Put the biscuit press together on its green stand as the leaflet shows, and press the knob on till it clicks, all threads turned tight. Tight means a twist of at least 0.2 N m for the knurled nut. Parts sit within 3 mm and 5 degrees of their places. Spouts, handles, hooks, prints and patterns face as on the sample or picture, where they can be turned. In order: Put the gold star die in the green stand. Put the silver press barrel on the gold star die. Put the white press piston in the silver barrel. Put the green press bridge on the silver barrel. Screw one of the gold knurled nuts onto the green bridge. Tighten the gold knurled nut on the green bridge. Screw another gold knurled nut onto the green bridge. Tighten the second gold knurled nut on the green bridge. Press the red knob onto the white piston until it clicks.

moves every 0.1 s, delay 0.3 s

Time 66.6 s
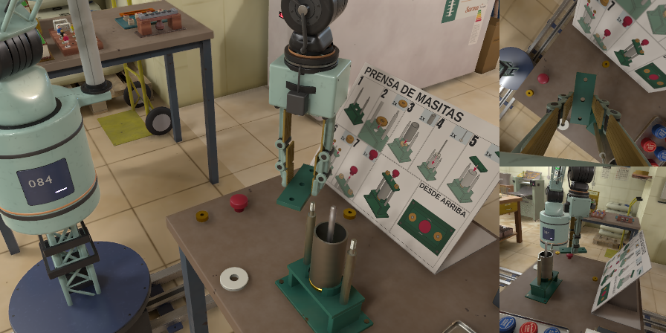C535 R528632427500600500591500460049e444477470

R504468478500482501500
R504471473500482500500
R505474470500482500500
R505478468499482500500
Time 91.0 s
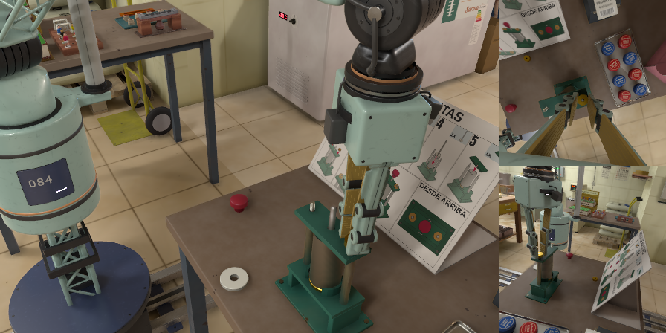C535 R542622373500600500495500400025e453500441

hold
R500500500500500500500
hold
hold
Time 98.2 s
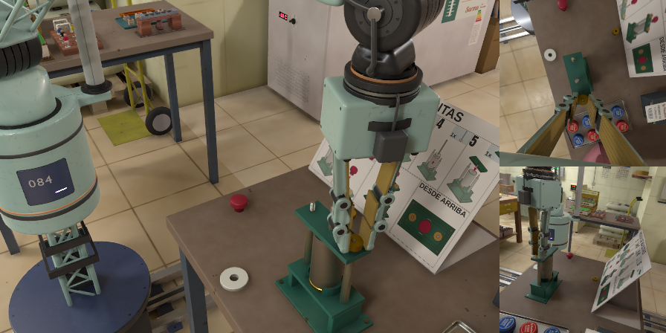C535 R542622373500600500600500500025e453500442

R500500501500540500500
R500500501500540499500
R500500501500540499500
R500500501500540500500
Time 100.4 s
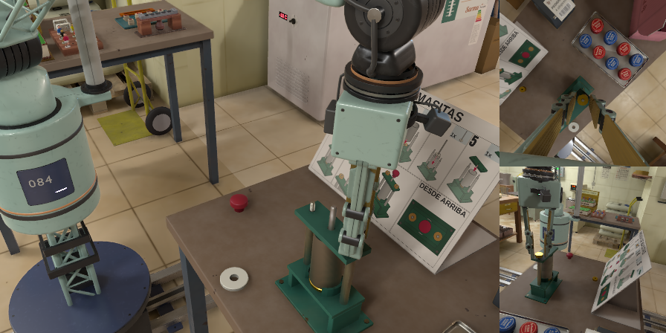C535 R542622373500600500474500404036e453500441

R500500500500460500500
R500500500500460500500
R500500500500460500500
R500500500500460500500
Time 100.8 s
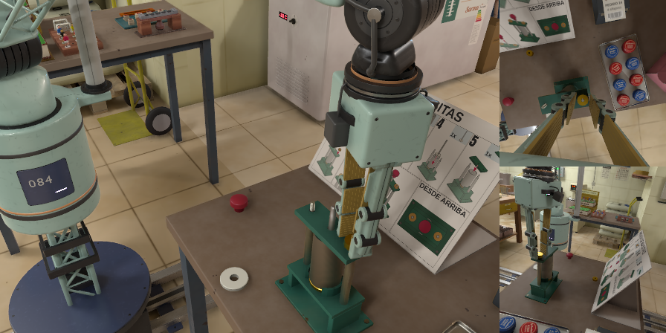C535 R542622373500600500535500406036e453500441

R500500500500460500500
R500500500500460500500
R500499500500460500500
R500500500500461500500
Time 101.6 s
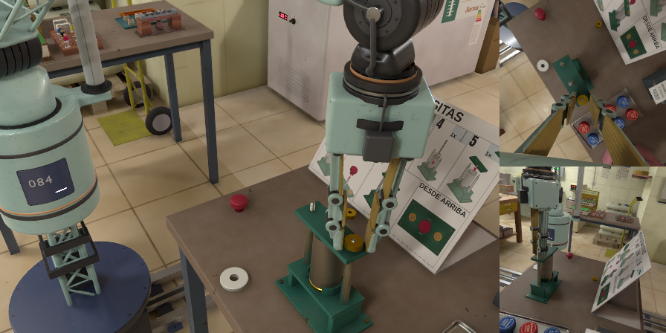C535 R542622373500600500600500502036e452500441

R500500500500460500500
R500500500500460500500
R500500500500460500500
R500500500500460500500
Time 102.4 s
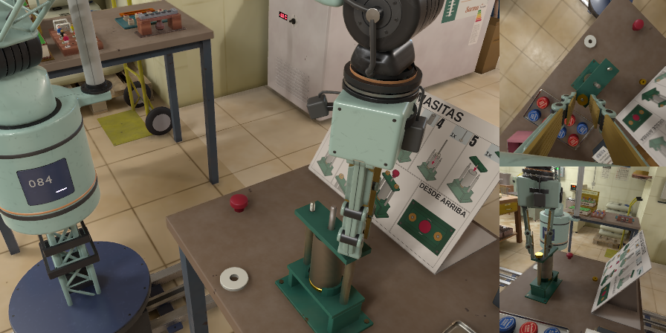C535 R542622373500600500530500595036e452500441

R500500500499460500500
R500500500500460500500
R500500500500460500500
R500500500500461500500
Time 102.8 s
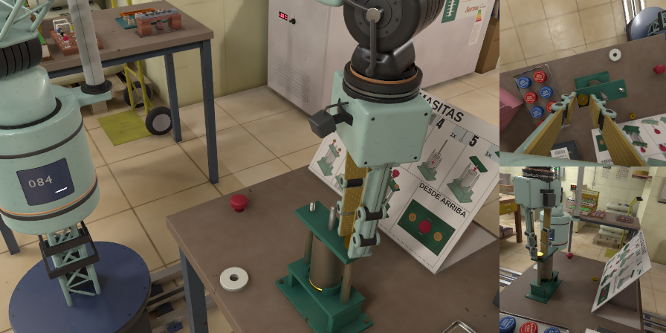C535 R542622373500600500470500595036e452500442

R500499500500460500500
R500500500500460500500
R500500500500460500500
R500500500500460500500
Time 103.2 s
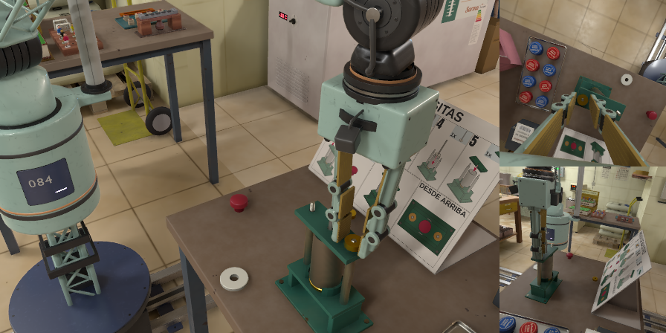C535 R542622373500600500420500560036e452500441

R500500500500460500500
R500500500500461500500
R500500500500466500484
R500500500500480500500
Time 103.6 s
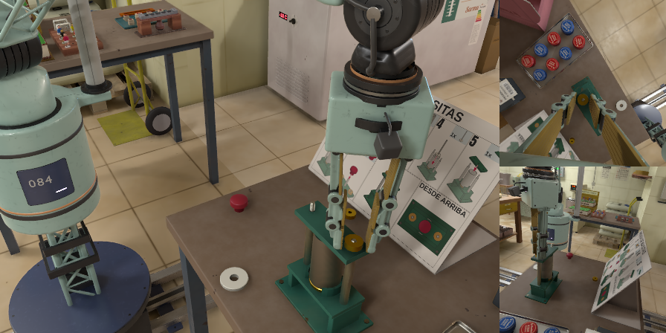C535 R542622373500600500400500503036e452500441

R499500500500493500500
hold
hold
hold
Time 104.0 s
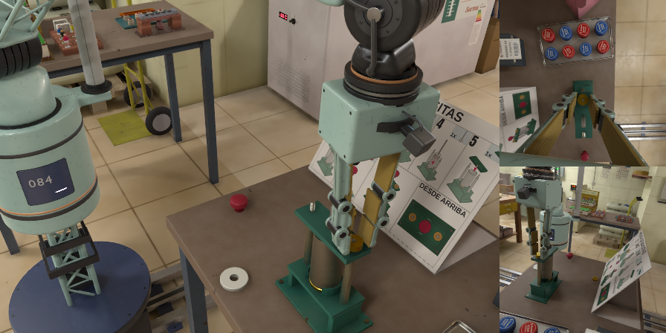C535 R542622373500600500407500462026e452500441

hold
R500500500500517500500
R500500500500534500500
R500500500500540500500
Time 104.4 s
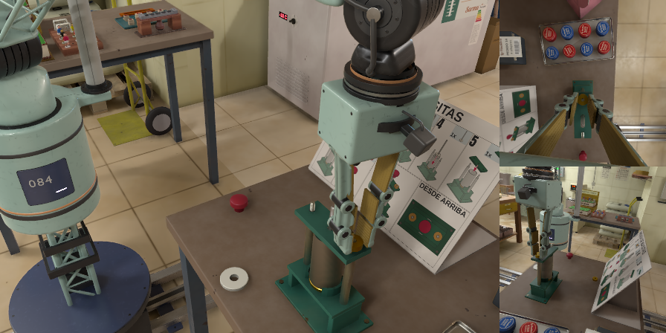C535 R542622373500600500407500462025e452500441

R500500500500540500500
R500500500500540500500
R500500500500540500500
R500500500500539500500
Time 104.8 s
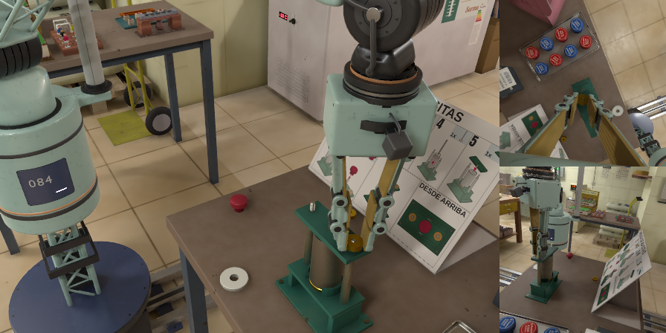C535 R542622373500600500402500518025e452500441

R500500500500540500500
R500500500500540500500
R500500500500539500500
R500500500500540500500
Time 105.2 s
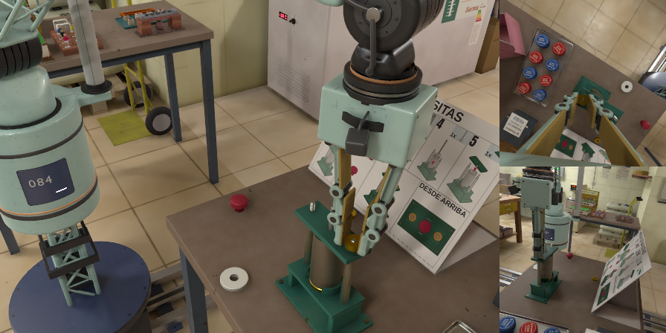C535 R542622373500600500430500572025e452500441

R500500500500540500500
R500500500500540500500
R500500500500540500500
R500500500500540500500
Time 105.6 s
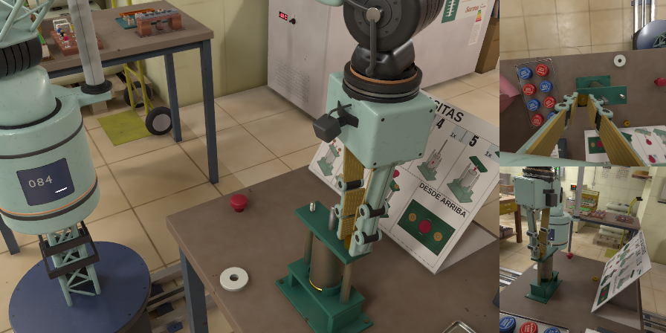C535 R542622373500600500484500599025e452500441

R500500500500540500500
R500500500500539500500
R500500500500539500500
R500500500500540500500
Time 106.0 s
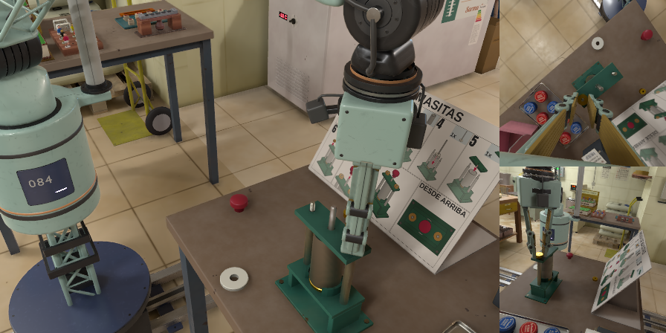C535 R542622373500600500545500590025e452500441

R500500500500540500500
R500500500500540500500
R500500501500540500500
R500500501500540500500
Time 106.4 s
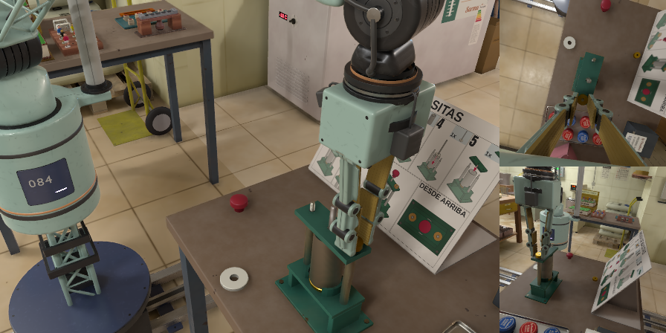C535 R542622373500600500588500548025e453500441

R500500500500540500500
R500500500500540500500
R500500500500540500500
R500500501500539500500
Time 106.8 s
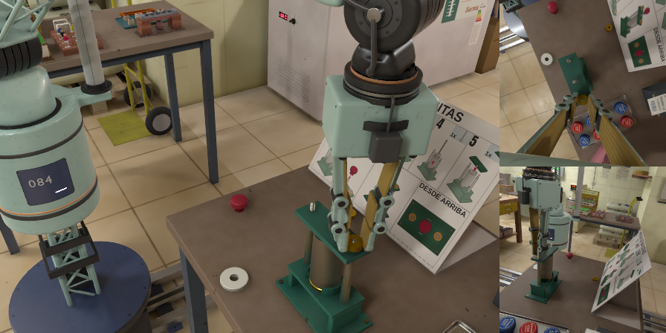C535 R542622373500600500599500488025e453500441

R500500501500539500500
R500500500500540500500
R500500500500540500500
R500500500500540500500
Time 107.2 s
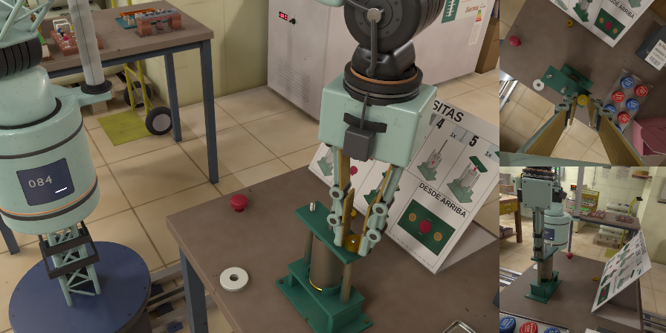C535 R542622373500600500574500433025e453500441

R500500501500540500500
R500500501500539500500
R500500500500539500500
R500500500500540500500
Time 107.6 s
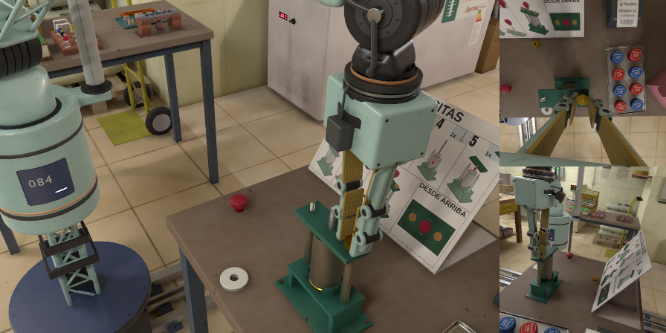C535 R542622373500600500522500402025e453500441

R500500500500537500510
R500500500500523500500
hold
hold
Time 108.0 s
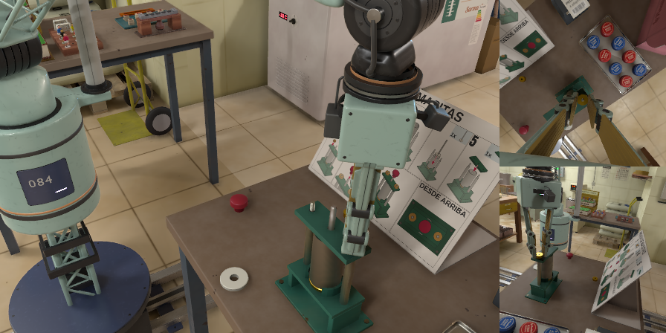C535 R542622373500600500463500407027e453500441

hold
hold
R500500500500483500500
R500500500500466500500
R500500500500460500500
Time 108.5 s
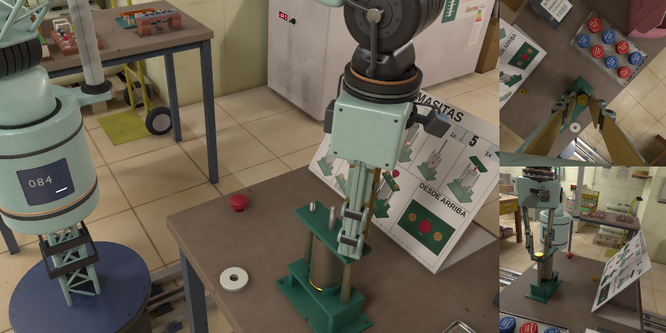C535 R542622373500600500457500410036e453500441

R500500500500460500500
R500500500500460500500
R500500500500459500500
R500500500500460500500
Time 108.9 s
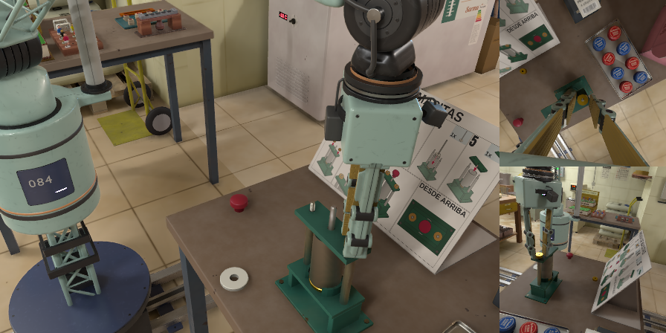C535 R542622373500600500504500400036e453500441

R500500500500460500500
R500500500500460500500
R500500500500460500500
R500499500500460500500
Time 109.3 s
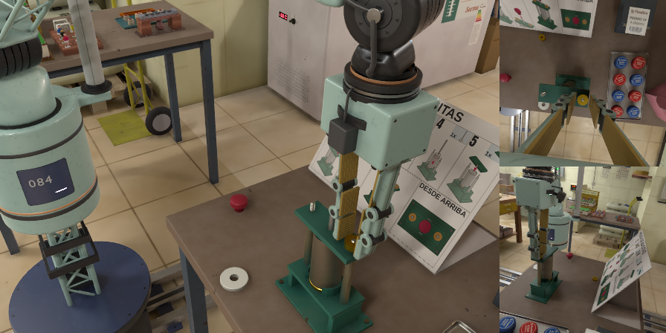C535 R542622373500600500562500421036e453500441

R500499500500460500500
R500500500500461500500
R500501500500461500500
R500500500500460500500
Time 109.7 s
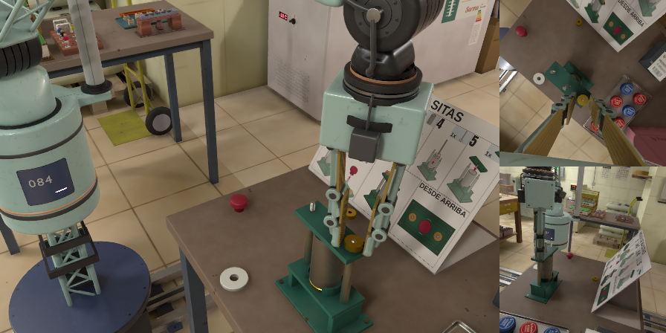C535 R542622373500600500596500472036e452500441

R500500500500460500500
R500500500500460500500
R500500500500460500500
R500500500500460500500
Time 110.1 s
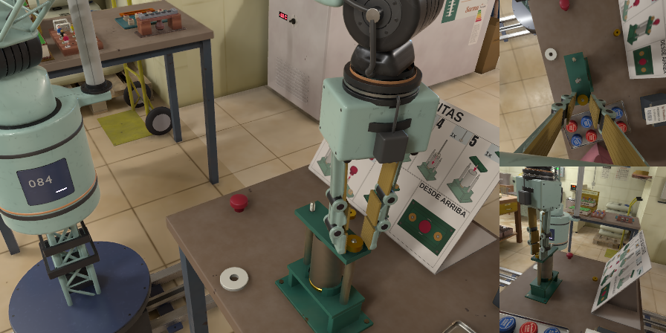C535 R542622373500600500595500533036e452500441

R500500500500460500500
R500500500500460500500
R500500500500460500500
R500500500500460500500
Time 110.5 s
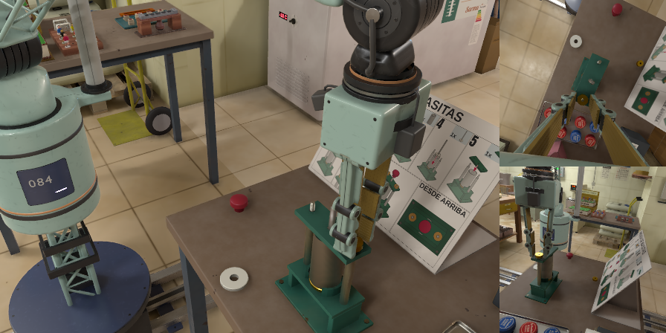C535 R542622373500600500558500582036e452500441

R500500500500460500500
R500500500500460500500
R500500500500460500500
R500500500500460500500
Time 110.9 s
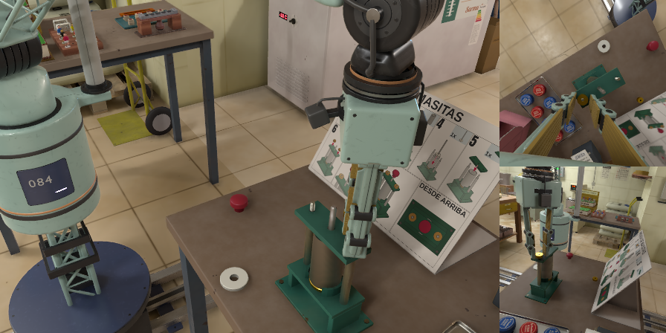C535 R542622373500600500500500600036e452500441

R500500500499460500500
R500500500499461500500
R500500501500460500500
R500500500500460500500
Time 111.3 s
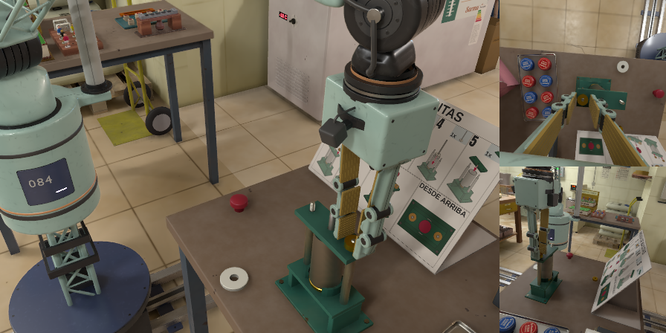C535 R542622373500600500442500581036e453500441

R500500500500460500500
R500499500500460500500
R500500500500460500500
R500500500500461500500
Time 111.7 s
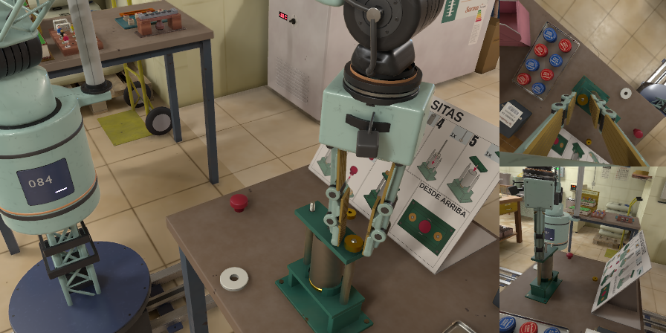C535 R542622373500600500406500533036e452500441

R500500500500463500484
R500500500500476500500
R500500500500490500500
hold
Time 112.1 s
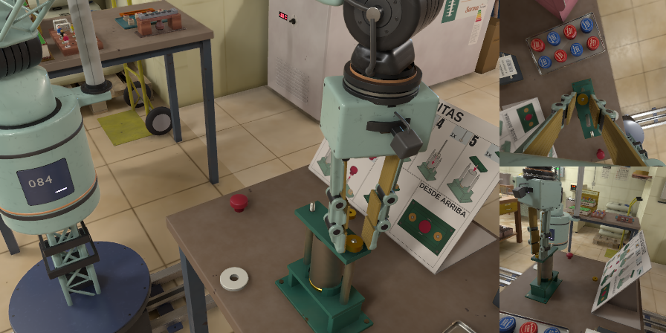C535 R542622373500600500404500473036e452500441

hold
hold
hold
R500500500500517500500
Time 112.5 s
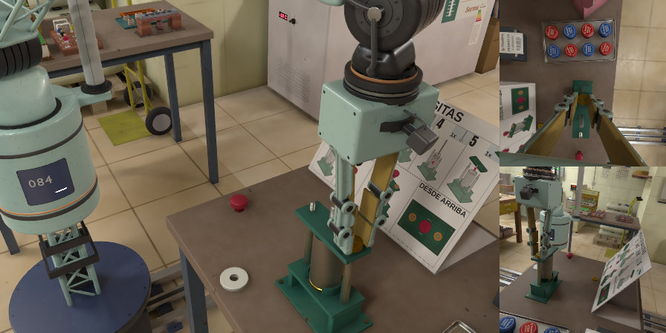C535 R542622373500600500409500458026e453500441

R500500500500534500500
R500500500500539500500
R500500500500539500500
R500500500500540500500
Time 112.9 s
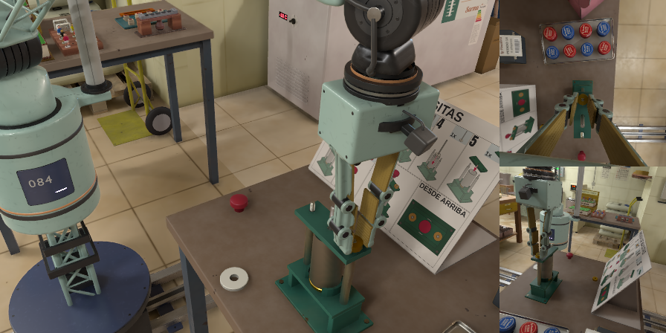C535 R542622373500600500403500475025e453500441

R500500500500540500500
R500500500500540500500
R500500500500539500500
R500500500500539500500
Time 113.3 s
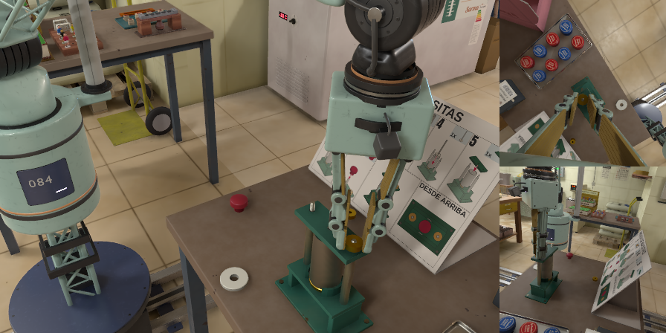C535 R542622373500600500406500535025e453500441

R500500500500540500500
R500500500500540500500
R499500500500540500500
R499500500500539500500
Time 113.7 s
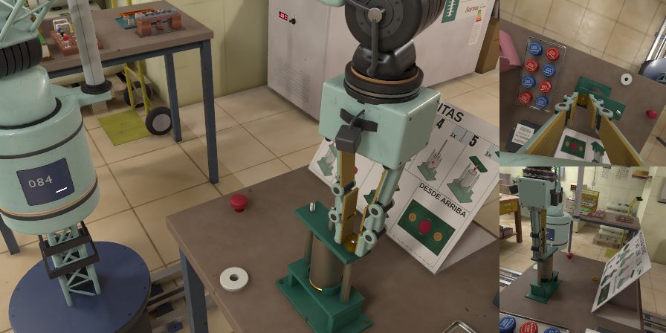C535 R542622373500600500443500582025e453500441

R499500500500539500500
R500500500500539500500
R500500501500539500500
R500500501500540500500
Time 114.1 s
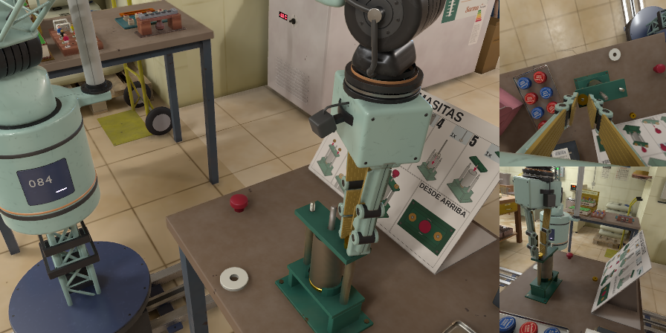C535 R542622373500600500501500600025e453500441

R499500500500540500500
R499500500500540500500
R499500501500539500500
R500500501500539500500
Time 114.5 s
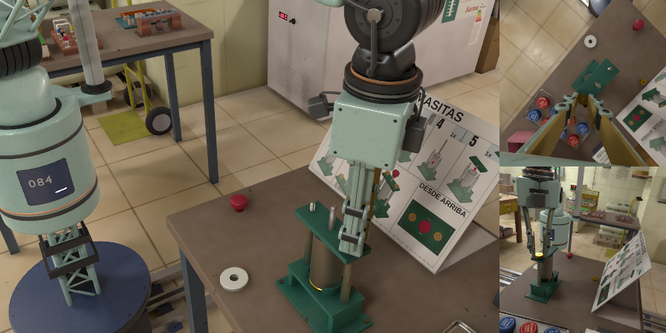C535 R542622373500600500558500581025e452500441

R500500501500540500500
R500500501500540500500
R500500501500536500500
R500500501500533500500
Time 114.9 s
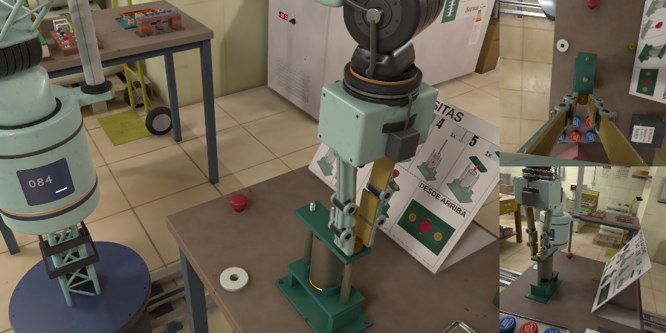C535 R542622373500600500594500533025e452500441

R500500501500528500500
R500500501500522500500
R500500501500514500500
hold
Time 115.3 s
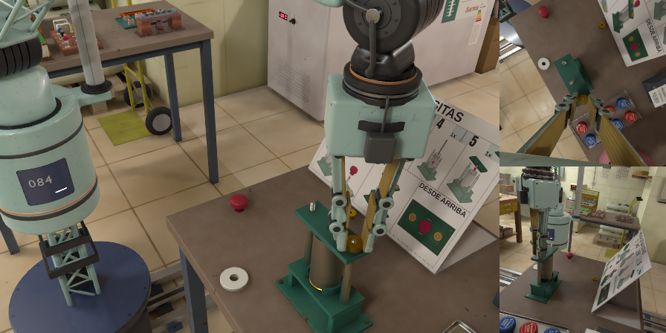C535 R542622373500600500598500481025e452500441

hold
R500500501500502500510
hold
hold
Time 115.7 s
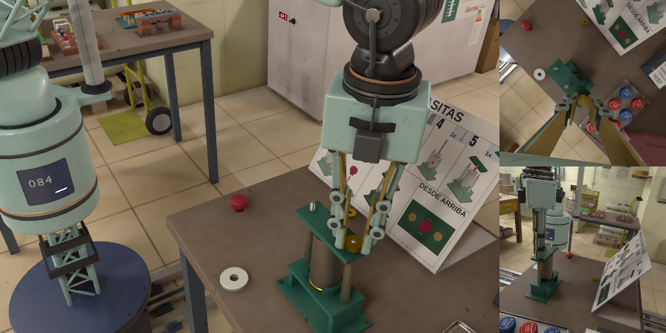C535 R542622373500600500594500467025e452500441

hold
hold
hold
hold
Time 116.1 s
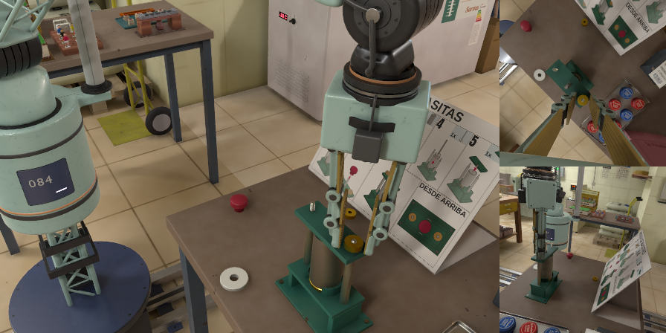C535 R542622374500600500594500465036e452500442

hold
R500489500500498500500
R500478500500494500512
R500470502500488500500
R502471504500484500500
R502473508500482501500
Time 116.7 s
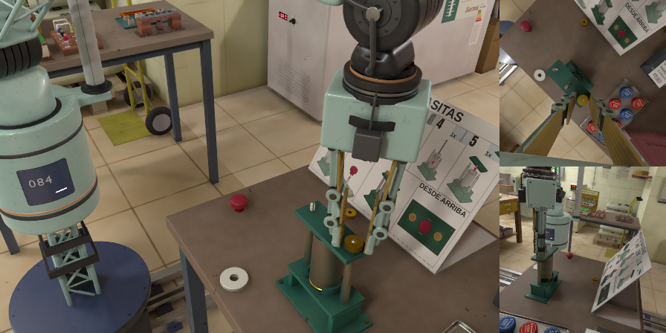C535 R542619373500600500595500467036e451498442

R503476513500482501500
R505483521500482500500
R507491526500481500500
R507502528501482501500
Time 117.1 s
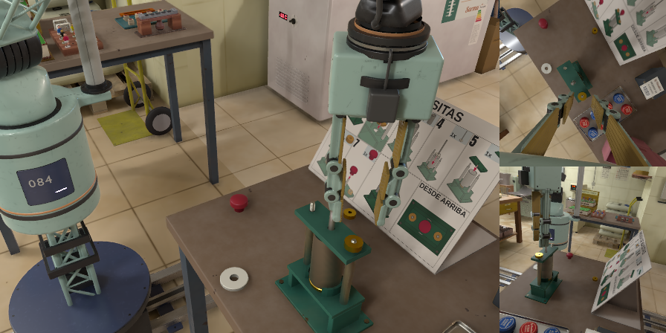C535 R542607376500600500600500491048e450494446

R507510527501482501500
R507514526500482500500
R506515525500482500500
R506517524501482500500
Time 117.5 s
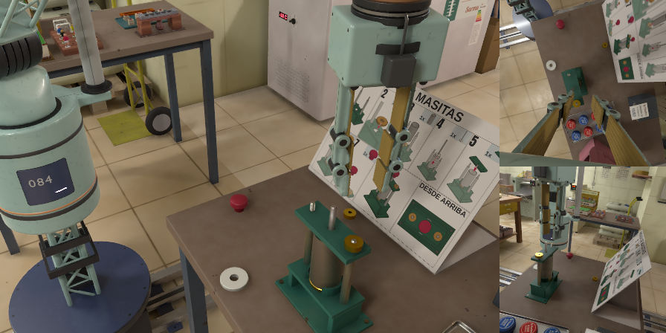C535 R545605387500600500598500520048e450491453

R506519523501482500500
R505519524501482500500
R506519524501482500500
R505518523500482500500
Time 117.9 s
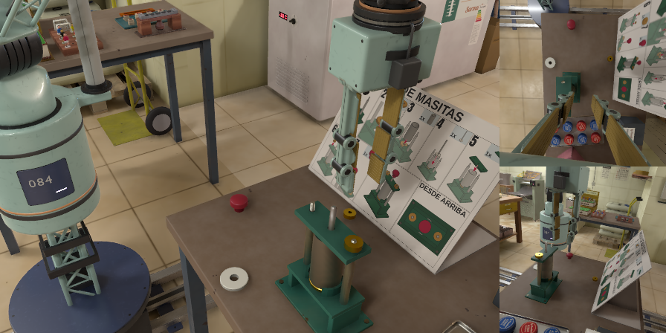C535 R548612398500600500589500546048e452490458

R506519523500482500500
R506518523501482500500
R505519522501481500500
R505518523500481499500
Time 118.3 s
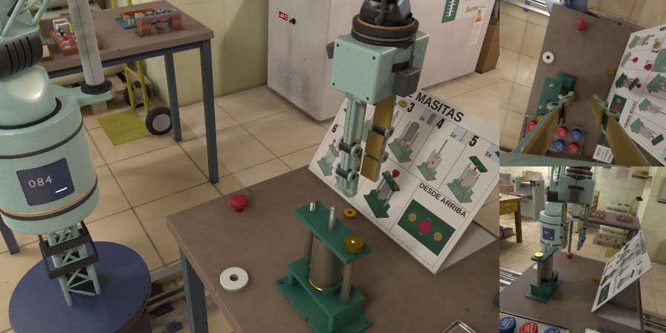C535 R550620409500600499572501569048e455490462

R506518524500482499500
R506518523501482500500
R506520522501482500500
R506519522500482500500
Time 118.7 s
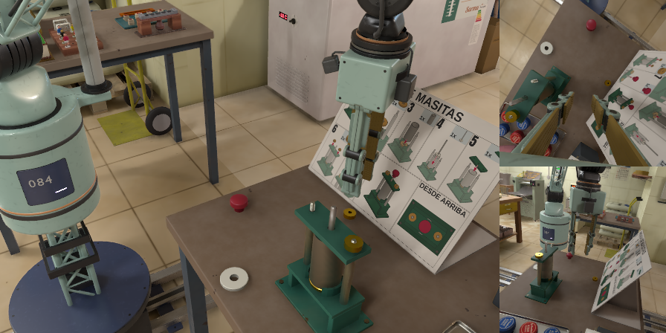C535 R553628419500600499549501587048e459491466

R505520522500482500500
R505522522501482499500
R504522520501482499500
R504522519500482500500
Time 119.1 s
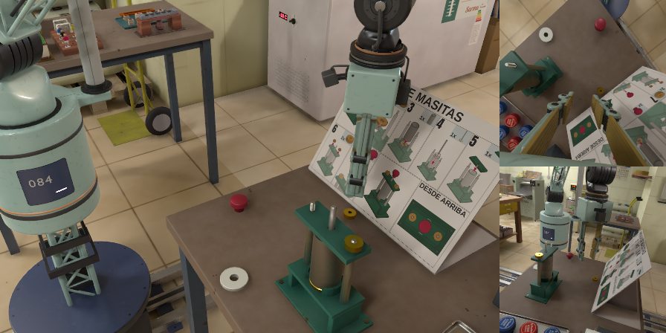C535 R555637429499600499523501597048e463493471

R505523519500482500500
R505524517500482500500
R503525514501482500500
R503526512501483499500
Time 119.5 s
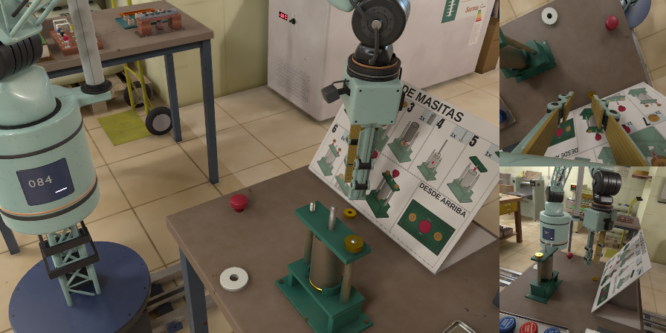C535 R557647438500600499495500600048e467496474

R502525509500485499500
R501519505500490499500
R500514502
R500506500501499500500
